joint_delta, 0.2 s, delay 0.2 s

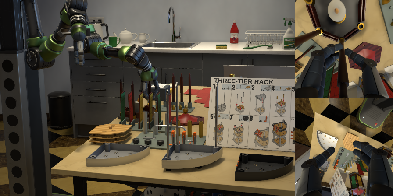R joints 22 3 137 -25 -104 -155, 402 -400 360, 0 0 -100, -49 87 0, 45, tips 0 -31 145, 12 31 147, -12 31 147. L joints -28 15 76 -42 -82 -100, 557 54 118, 4 3 -100, 66 75 5, 3, tips 0 10 144, 12 -11 146, -12 -9 146. Torso joints 780. Base. Camera 1209 -2120 639, -29 93 -22, 96 29 -2

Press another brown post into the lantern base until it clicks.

R500500499500501500501t500500500i500500499m500500499 L500500508501494494512t500507500i500494500m500492500 B500500500
